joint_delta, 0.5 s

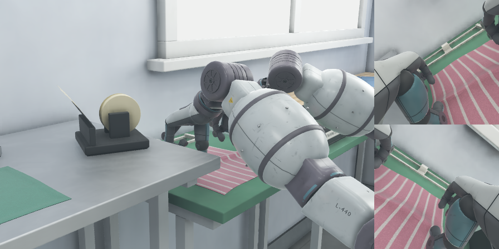R joints 30 12 -36 120 -12 -85 38, 590 1 33, 10 0 -99, 99 -1 10, 29, tips 24 24 134, 25 91 135, 8 55 93. L joints 19 12 -8 125 3 -78 14, 593 190 33, 10 0 -99, -99 0 -10, 28, tips 24 -24 134, 25 -91 135, 8 -54 93. Torso joints 481. Base. Camera -52 900 375, 64 -72 -25, -75 -67 0

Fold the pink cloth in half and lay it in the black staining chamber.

R497496505493518483494491t501506500i502491500m500500500 L498501501493511485498491t500494499i501510500m500500500
